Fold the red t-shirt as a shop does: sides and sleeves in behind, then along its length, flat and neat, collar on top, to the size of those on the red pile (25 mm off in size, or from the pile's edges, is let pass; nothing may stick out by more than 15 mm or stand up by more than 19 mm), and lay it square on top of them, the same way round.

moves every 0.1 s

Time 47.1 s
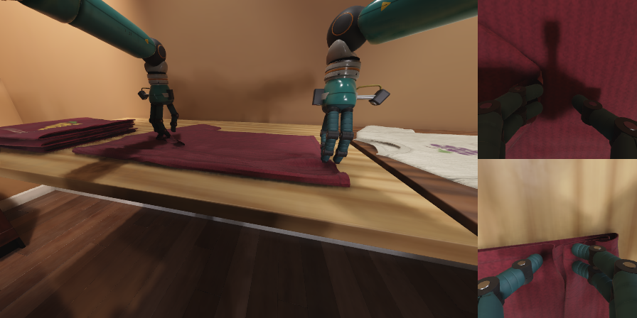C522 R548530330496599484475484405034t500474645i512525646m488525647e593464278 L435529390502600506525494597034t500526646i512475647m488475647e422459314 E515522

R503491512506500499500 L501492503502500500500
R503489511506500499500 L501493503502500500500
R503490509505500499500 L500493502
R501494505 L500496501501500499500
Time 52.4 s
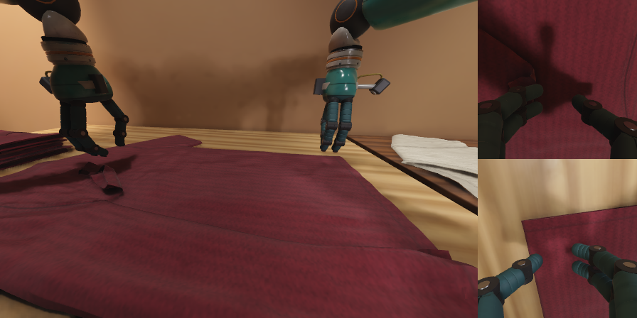C522 R549525335498600493475493404034t500474645i512525646m488525647e593461277 L429525328502600509520491598034t500526646i512475647m488475647e376444276 E515522

L499500492 B507502499
L500500494 B506502499
L500500495 B505502499
L499500496500499500500 B504501499
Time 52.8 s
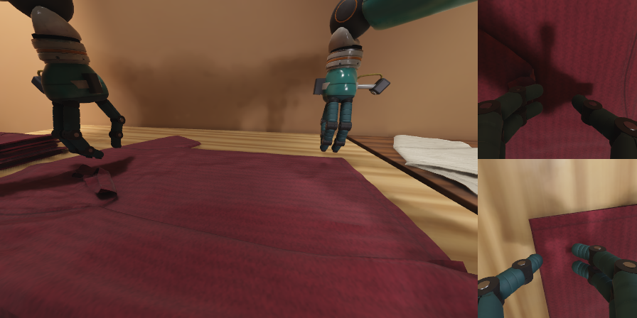C522 R549525335498600493475493404034t500474645i512525646m488525647e593461277 L429525326502600509519491598034t500526646i512475647m488475647e374444274 E515522

L499500497
L500500498 B501501500
hold
hold
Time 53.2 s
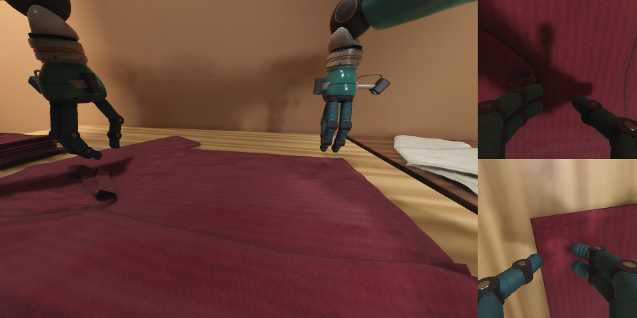C522 R549525335498600493475493404034t500474645i512525646m488525647e593461278 L429525325502600509519491598034t500526646i512475647m488475647e374444274 E515522

L500500500
hold
hold
hold
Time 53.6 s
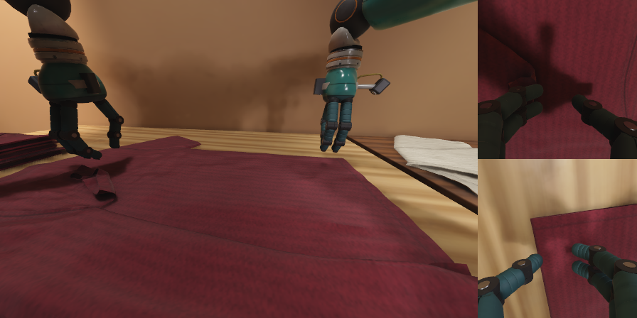C522 R549525335498600493475493404034t500474645i512525646m488525647e593461278 L429525325502600509519491598034t500526646i512475647m488475647e374444274 E515522

L499500495501500500500
L499500490
L499500487502500500500
L498500485502500499500
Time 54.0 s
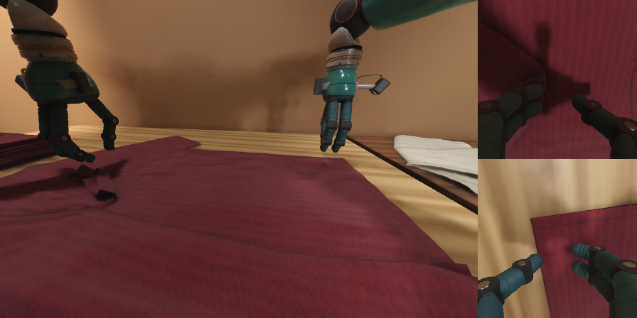C522 R549525335498600493475493404034t500474645i512525646m488525647e593461278 L428525321502599511519489598034t500526646i512475647m488475647e372445271 E515522

L498500483502500499500
L498500482502500500500
L499503481503500500500
L498506482503500499500
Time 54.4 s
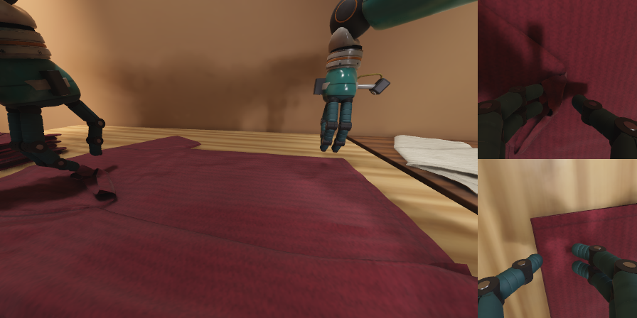C522 R549525335498600493475493404034t500474645i512525646m488525647e593461278 L428526313503599515519485597034t500526646i512475647m488475647e369446263 E515522

L498508487502500499500
L499510493502500500500
L501511500
L502510504
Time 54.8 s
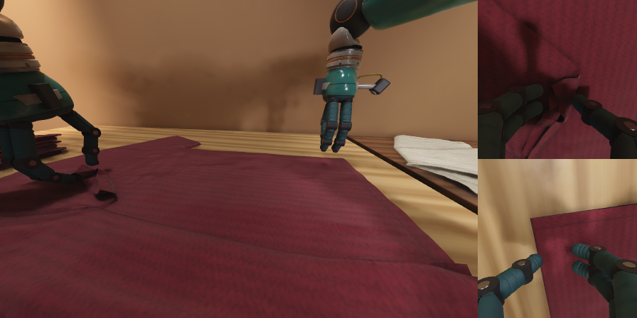C522 R549525335498600493475493404034t500474645i512525646m488525647e593461278 L428530311503598517519482597034t500526646i512475647m488475647e368446261 E515522

L504506507
L505502509
L505500511
L506500512
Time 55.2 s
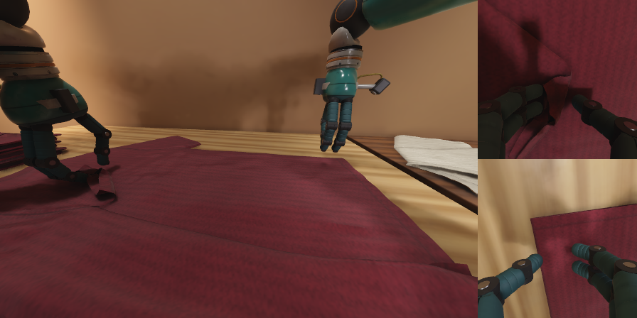C522 R549525335498600493475493404034t500474645i512525646m488525647e593461278 L430531315503598517518482597034t500526646i512475647m488475647e370446266 E515522

L507500514
L507500515
L507500516
L507500517501500499500
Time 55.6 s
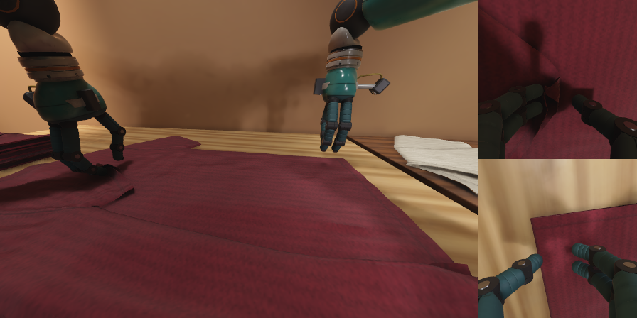C522 R549525335498600493475493404034t500474645i512525646m488525647e593461278 L433531322503598517518482597034t500526646i512475647m488475647e373445273 E515522

L507500518
L507500517
L507500517
L507500518e510496514
